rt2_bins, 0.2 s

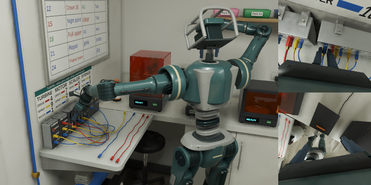R 334 -249 428, 0 0 -100, 0 -100 0, 110. L 427 619 100, 34 38 -86, 74 -67 0, 17. Base. Camera -1064 913 773, 85 -41 -33, -42 -91 2

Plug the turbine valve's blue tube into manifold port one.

0 128 128 128 128 128 128 0 128 128 128 128 128 128 205 128 128 128
